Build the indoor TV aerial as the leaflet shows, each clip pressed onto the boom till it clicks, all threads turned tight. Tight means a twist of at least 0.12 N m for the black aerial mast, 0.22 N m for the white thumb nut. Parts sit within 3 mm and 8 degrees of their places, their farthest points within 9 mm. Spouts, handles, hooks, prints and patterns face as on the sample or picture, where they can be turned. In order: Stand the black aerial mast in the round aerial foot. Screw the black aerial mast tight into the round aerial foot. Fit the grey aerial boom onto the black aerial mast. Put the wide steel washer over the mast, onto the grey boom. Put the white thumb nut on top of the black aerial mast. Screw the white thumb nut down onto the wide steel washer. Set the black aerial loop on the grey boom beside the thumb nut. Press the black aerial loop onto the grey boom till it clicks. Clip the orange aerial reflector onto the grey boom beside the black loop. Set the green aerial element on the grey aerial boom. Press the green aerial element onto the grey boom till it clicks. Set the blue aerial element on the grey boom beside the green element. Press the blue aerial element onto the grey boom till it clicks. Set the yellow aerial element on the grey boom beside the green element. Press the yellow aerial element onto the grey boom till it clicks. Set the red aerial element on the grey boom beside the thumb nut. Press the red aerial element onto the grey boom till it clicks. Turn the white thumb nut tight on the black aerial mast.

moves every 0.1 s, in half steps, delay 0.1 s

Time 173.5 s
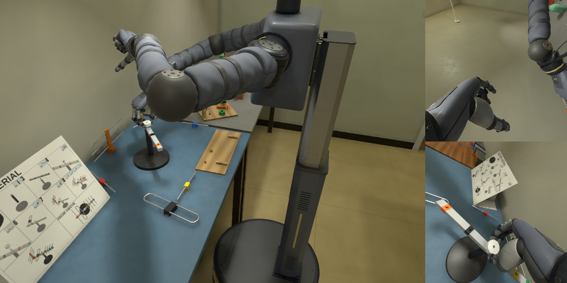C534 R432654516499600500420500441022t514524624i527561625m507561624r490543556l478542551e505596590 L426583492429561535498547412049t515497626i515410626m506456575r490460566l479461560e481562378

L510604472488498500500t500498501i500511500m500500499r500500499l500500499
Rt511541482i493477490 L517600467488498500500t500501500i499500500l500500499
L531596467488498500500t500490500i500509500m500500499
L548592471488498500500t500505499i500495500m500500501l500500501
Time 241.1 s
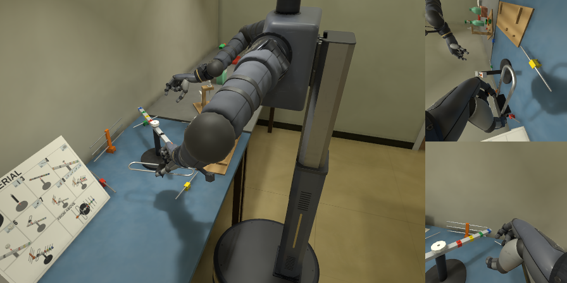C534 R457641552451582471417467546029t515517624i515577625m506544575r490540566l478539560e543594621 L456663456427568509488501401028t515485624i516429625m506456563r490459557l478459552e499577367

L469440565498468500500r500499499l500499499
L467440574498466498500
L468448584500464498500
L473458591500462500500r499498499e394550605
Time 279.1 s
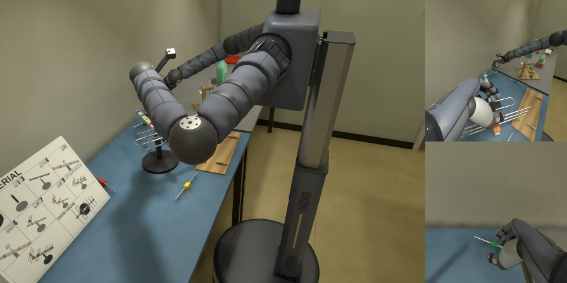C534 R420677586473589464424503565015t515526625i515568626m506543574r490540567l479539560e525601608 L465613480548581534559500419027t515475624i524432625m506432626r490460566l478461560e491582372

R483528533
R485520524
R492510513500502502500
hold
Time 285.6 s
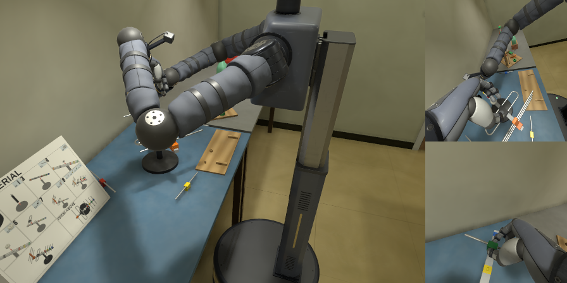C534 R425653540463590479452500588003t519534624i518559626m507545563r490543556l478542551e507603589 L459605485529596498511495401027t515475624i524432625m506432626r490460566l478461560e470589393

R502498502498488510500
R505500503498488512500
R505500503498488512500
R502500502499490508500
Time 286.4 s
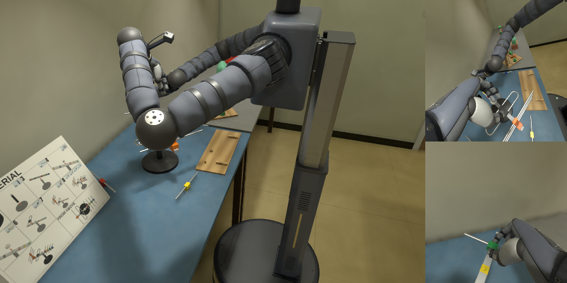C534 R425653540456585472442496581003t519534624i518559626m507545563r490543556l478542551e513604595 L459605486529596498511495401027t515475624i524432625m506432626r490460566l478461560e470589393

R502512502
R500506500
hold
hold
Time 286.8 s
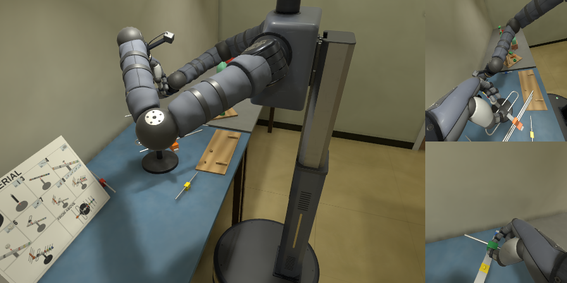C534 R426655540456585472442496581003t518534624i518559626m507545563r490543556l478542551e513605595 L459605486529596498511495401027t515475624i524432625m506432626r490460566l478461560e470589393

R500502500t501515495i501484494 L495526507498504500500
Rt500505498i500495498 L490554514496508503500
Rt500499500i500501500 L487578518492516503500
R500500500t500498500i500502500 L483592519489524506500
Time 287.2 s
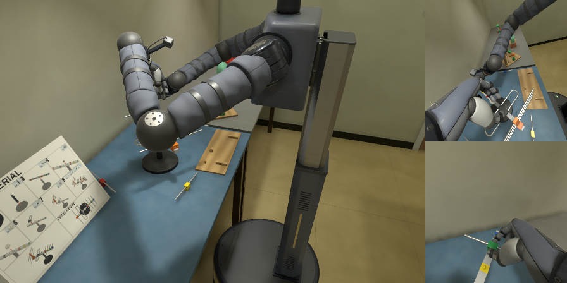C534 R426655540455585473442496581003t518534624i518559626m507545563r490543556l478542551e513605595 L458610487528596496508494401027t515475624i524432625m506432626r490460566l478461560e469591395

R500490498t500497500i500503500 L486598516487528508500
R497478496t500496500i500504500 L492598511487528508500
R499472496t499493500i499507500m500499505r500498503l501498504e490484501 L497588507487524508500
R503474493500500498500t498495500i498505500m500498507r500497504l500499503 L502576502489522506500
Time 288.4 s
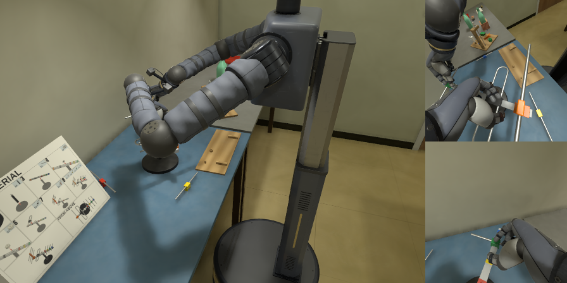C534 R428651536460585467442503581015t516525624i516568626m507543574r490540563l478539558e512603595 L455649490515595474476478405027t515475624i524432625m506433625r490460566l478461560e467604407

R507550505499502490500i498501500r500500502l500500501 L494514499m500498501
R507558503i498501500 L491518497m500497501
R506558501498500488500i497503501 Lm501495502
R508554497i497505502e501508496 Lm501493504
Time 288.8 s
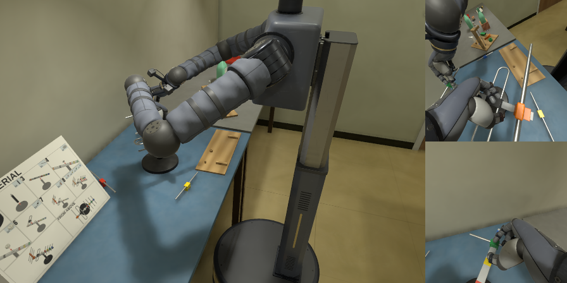C534 R428651538458585468443502582013t516525624i518564624m507543574r490540565l479539560e512604595 L455650490514596475477478405025t515475624i524432625m506436623r490460566l478461560e468604407

R505538493499498490500i496507502 L493506497
R502520490499498492500i495508503 L497500496m500491505
R500506490497500494500i495508502 L500498498m500491505
R497494492498500498500i495506502 L502496500m500491504
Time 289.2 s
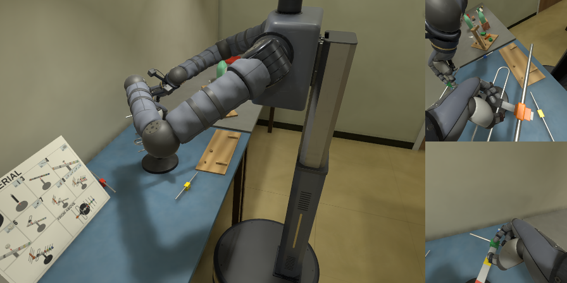C534 R428651537459585468442502581014t516525624i517566624m507543574r490540566l479539560e512603595 L455650490514596475477478405026t515475624i524432625m506435624r490460566l478461560e468604407

R492494503502500502500i496505501 Lm500491504
R488496514507500505500 Lm500491503
R489502518507500505500i500498499 L502500500
R490510518507500505500i501496499 Lm501492502
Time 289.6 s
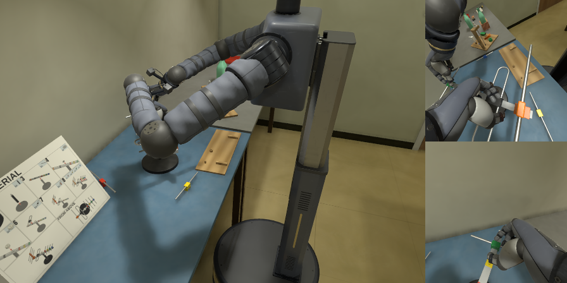C534 R427650537458585470442500581017t516526624i514573627m507543574r490540566l479539560e512603594 L455649489515595474477478405027t515475624i524432625m506432626r490460566l478461560e468604407

R494520511i501496499e500502500
R499526504t499504500i501492499e500504498
R500518500t500505500
R500510500i501494500 Lm500494501
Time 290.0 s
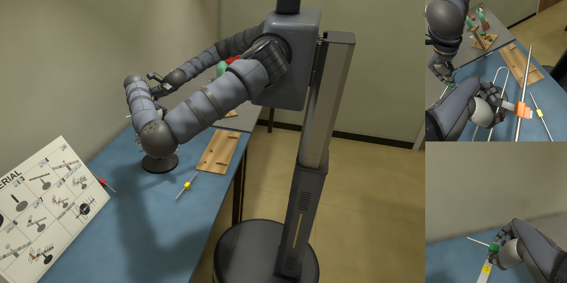C534 R425653540456585473442496581014t515526624i515568626m507543574r490540566l479539560e512604594 L455649489515595474477478405028t515475624i524432625m507431626r490460566l478461560e468604407

Rt500504500i500495500 L502502502
Rt500504500
Rt500504500i500499500 Lm500496501
Rt500505500
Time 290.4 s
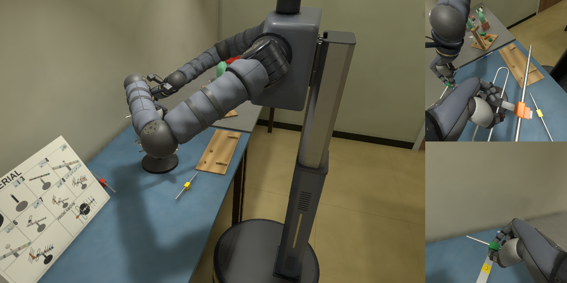C534 R425654540456585473442496581006t515532624i515561626m507543574r490540566l479539560e512604594 L455649490515595474477478405029t515475624i524432625m506430626r490460566l478461560e467604407

Rt500503499i501496499
Rt500510497i502487496m500500498r500500499l500500498 Lm500497500
R500498500t501516494i503480493m500500497r500500497l501500497
R500496500t501519493i503479492m500500497 Lm500498500
Rt502519493i504479492m500500497r500500497l501501497
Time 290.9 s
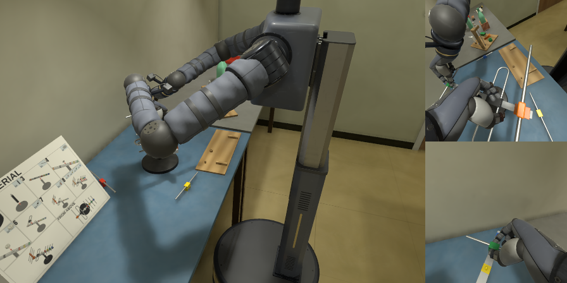C534 R425654540456585473442496581002t515534624i516560625m507543572r490540564l479539558e512604594 L455649490515595474477478405029t515475624i524432625m506429625r490460566l478461560e467604407

Rm500500497r500500497 Lm500499501
Rm500500497l501500498
Ri502480492m500500497r500500497l500500498
Lm500500501
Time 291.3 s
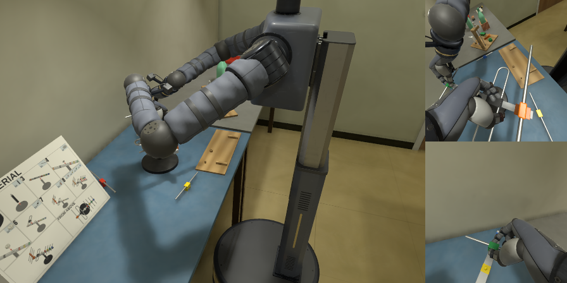C534 R425654540456585473442496581002t516534624i518559626m507544569r490540561l479540555e512604594 L455649490515595474477478405028t515475624i524432625m506430625r490460566l478461560e467604407

Rt500515495i501485495m500500498
Rt501505499i502495499m500500501r500500501
R500502500t501499500i501501500l501500501
Rt501498500i501502500
R502500500t500497500i501503500 L500498498m500501500
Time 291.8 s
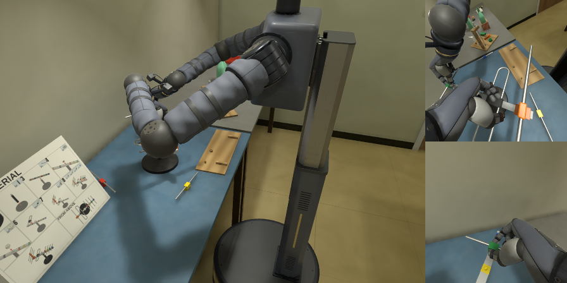C534 R425654540456585473442496581005t516532625i517561626m507544568r490540560l479540554e512604594 L455649490515595474477478405028t515475624i524432625m506430626r490460566l478461560e467604407

R502482500t500496500i501504500 L500484498
R502462502t499494500i499507500m500500503r500500502l500500502 L500466498500500502500
R512448510501506496500i498505500m500500504r500501503 L496452499503498510500m500501499
R528446522502514490500m499500504r500500504e496472515 L489450496508496515500
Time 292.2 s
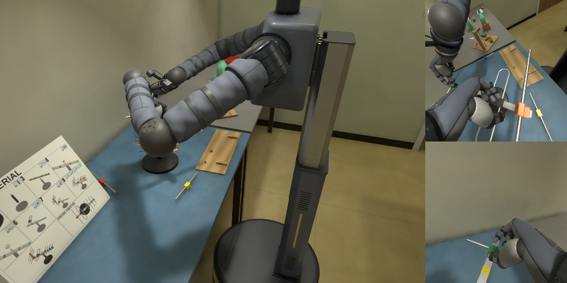C534 R425649540456586473442496582012t516528625i517567626m507543570r491540561l479540555e512603595 L455644489514596474477478405028t515475624i524432625m506431626r490460566l478461560e467603406

R547458542502522486500m499500503r500500502l500500502e508474525 L478452489511496523500
R563478559501528482500r499500502e521484533 L467454483514494528500
R573502568501530480500r499500502l500500502e529496532 L461458482517492530500
R573522568503530479500r500500502l500500502e531504530 L459462482517494530500
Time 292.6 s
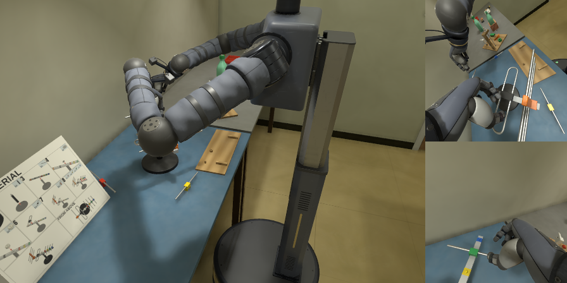C534 R437642550462590481457501590015t515526625i516568626m506543574r490540565l479540558e514598600 L448634487497599484485484403027t515475624i524432625m506432625r490460566l478461560e468598400

R568540565503532479500e532512524 L455466480517494530500
R566550561503532479500e531518518 L452470479517494530500
R563558557503530479500e531520516 L450472479517494530500
R563562553503530479500 L450474479517492532500
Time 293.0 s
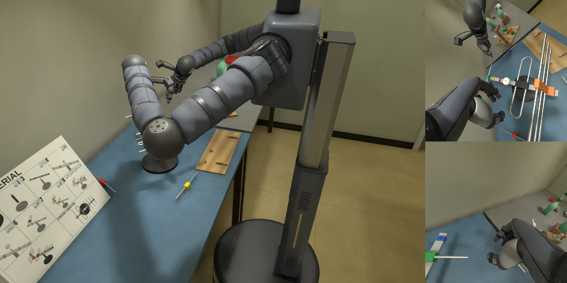C534 R452651564472596490479504598015t515526625i516568626m506543574r490540566l479540559e521600606 L438627483476597495492493401027t515475624i524432625m506432625r490460566l478461560e473594391

R560564552503530479500 L450478479515492532500
R560568550501530480500 L452482479515494530500
R557570546501530480500 L455484482514494526500
R557570542503530481500e522522501 L461488484511496523500
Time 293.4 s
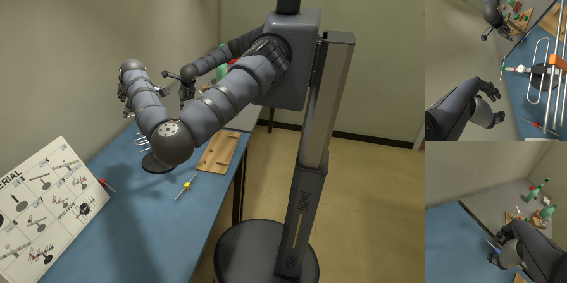C534 R465665576485599496502504600015t515526625i516568626m506543574r490540566l479540559e527606608 L426622479454589504497504400027t515475624i524432625m506432625r490460566l478461560e479592384

R552564537504528483500 L470492486509496517500
R543554532502522486500 L476494489508496513500
R534544523500518488500 L487496494505498507500
R526534514500514490500
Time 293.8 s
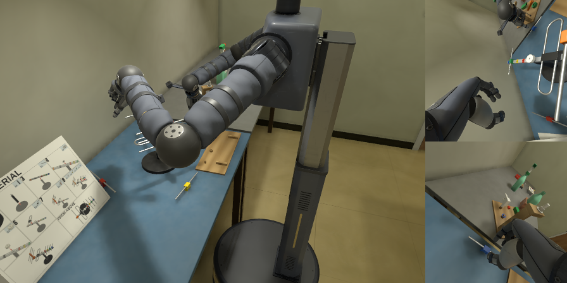C534 R476678583497600499521501598015t515526625i516568626m506543574r490540566l479540559e532611608 L420620477444583509500510401027t515475624i524432625m506432625r490460566l478461560e482591380

R513518506
R505506503
hold
hold
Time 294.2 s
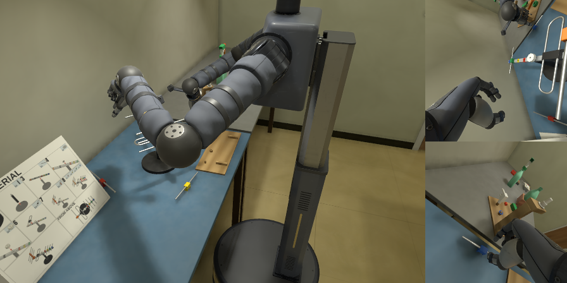C534 R479682585500600500526500597015t515526625i516568626m506543574r490540566l479540559e533612607 L419620477444582509499510401027t515475624i524432625m506432625r490460566l478461560e483591380

hold
hold
L500500502
L500502502
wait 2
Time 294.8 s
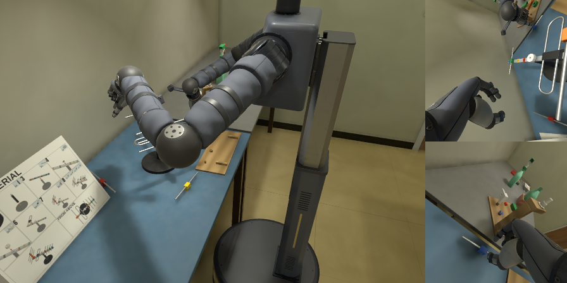C534 R479682585500600500525500597015t515526625i516568626m506543574r490540566l479540559e533612607 L419620477444582509499510401027t515475624i524432625m506432625r490460566l478461560e483591380

hold
R496520499
R494542499
R496548501
R498542500t500505500i500494500
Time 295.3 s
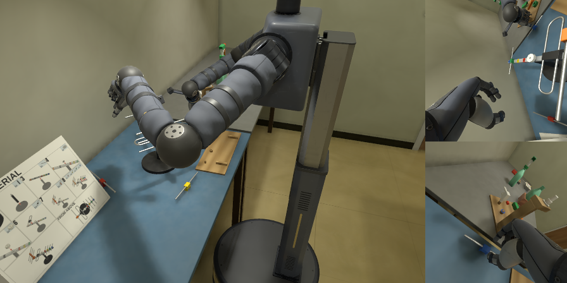C534 R478686585500600500525500597015t515526625i516568626m506543574r490540566l479540559e533614605 L420620477444582509499510401027t515475624i524432625m506432625r490460566l478461560e483591380

R500534500t500506500i500493500e497508490
R502526500i500493500e497504494
R500514500t500505500i500492500
R500506500t499505500i500493500
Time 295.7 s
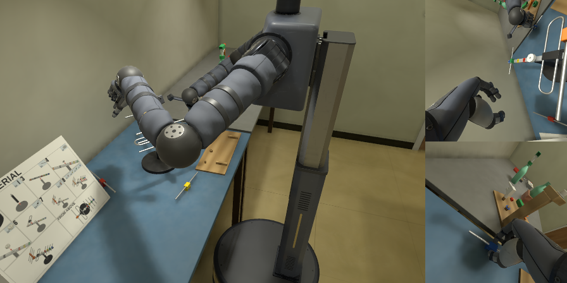C534 R478694585500600500525500597007t515531625i516562626m506543574r490540566l479540559e532617603 L419620477444582509499510401027t515475624i524432625m506432625r490460566l478461560e483591380

R500500500t499501500i500495499
Rt501508497i502490496m500500499r500500499l500500499
Rt502515494i503483493m500500497r500500497l500500497
Rt503522492i504480492
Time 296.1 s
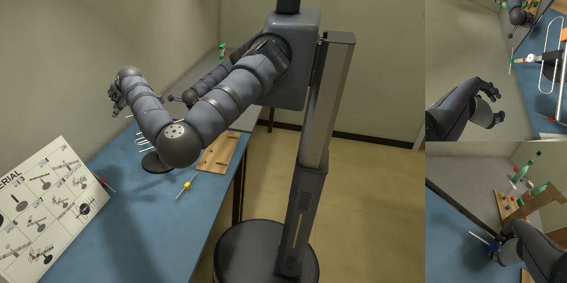C534 R478694585500600500525500597005t515531625i516558626m506543574r490540566l479540559e532617603 L419620477444582509499510401027t515475624i524432625m506432625r490460566l478461560e483591380

Ri503481492m500500497r500500497
Rm501500497r500500497l501501498
Ri501480491m501500497l501501498
Ri504480492m500500497r500500497l501501498
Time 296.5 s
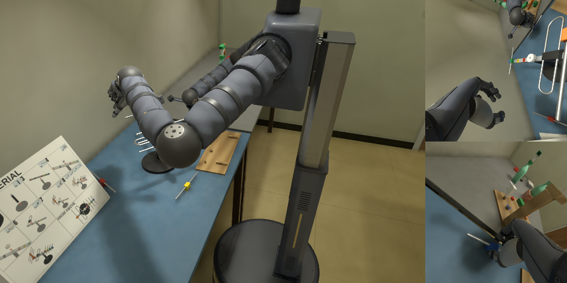C534 R478694585500600500525500597003t514533624i516558626m506544570r490540562l479540556e532617603 L419620477444582509499510401027t515475624i524432625m506432625r490460566l478461560e483591380

R500496500m500500497r500500497l500500498 L502500502498500500500
R498478498 L513506504493504493500
R491458497500498500500t505520493i499480491m500500497r500501497l500500498 L524514511488510486500
R473442492500490500500 L533520515481514483500
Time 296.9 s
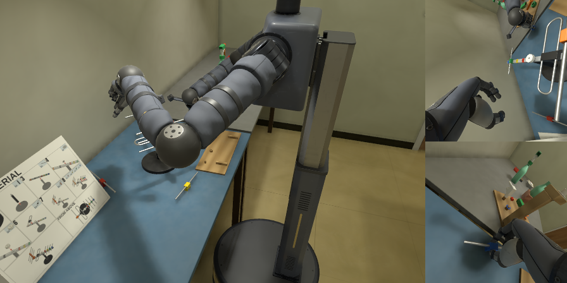C534 R478692584500600500525500597002t513534624i522557626m506544566r491540559l479540554e532616603 L421621477446584507498508400027t515475624i524432625m506432625r490460566l478461560e482591381

R451430485500480500500t508519493i498480491m500501497l500501498 L537522517477516479500
R432426478500474500500t508520493r499501499e457462496 L535522517479514479500
R425426473500470500500t509520493i496479490r499501499e450460489 L530520514481512481500
R421426471502468502500i491479489e449460485 L526516510483510484500
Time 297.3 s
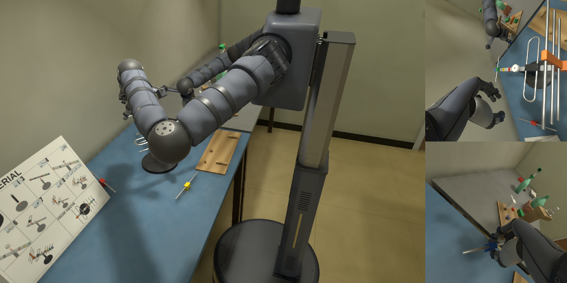C534 R468678582500600500513500599000t513535623i529555625m506545563r490541557l479541551e526610604 L428625480458591500488494401027t515475624i524432625m506432625r490460566l478461560e476593387

R423428469502470502500t511518493i493478489r500501499 L519510507488508488500
R420430467500470500500i500480492 L511506504
R420434463500468500500
R419438458500468502500t499520493i503482493 L502500500500500500500
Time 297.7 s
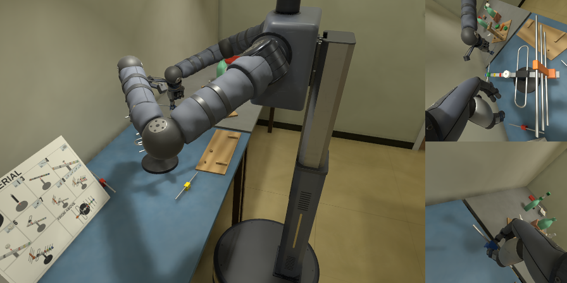C534 R451663575500600500490500599003t522533624i516557625m507545563r490542556l478541551e516602600 L433628482467594494481487403027t515475624i524432625m506432625r490460566l478461560e473594391

R420442451500470502500
R421450443502470502500t496518494i504480492e448464453
R424462437502470502500e452468447
R434480435500472502500t496519494e459480445
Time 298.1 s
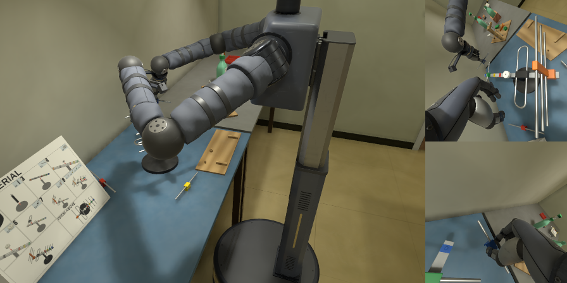C534 R434650565499600501467499594002t523534624i516558626m507545563r490543556l478541551e505595591 L433628482467594493481487403027t515475624i524432625m506432625r490460566l478461560e473594391

R444496438500476502500
R458508450500486500500 L500500500
R470510464t502520493i500479491
R485506482
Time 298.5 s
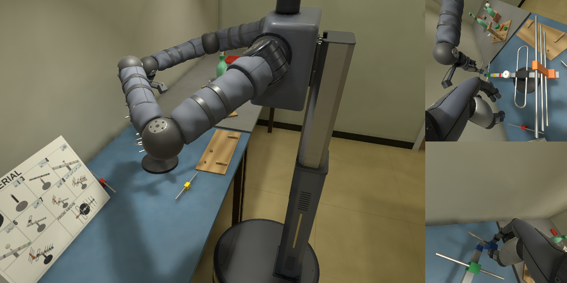C534 R421648552499600502452498588003t517533625i520558626m507545563r490543556l478541551e497592579 L433628482467594493481487403027t515475624i524432625m506432625r490460566l478461560e473594391

R495502495t505520492i498478490
Rt508519492i492478489
Rt511518493i494478489
Ri503482492
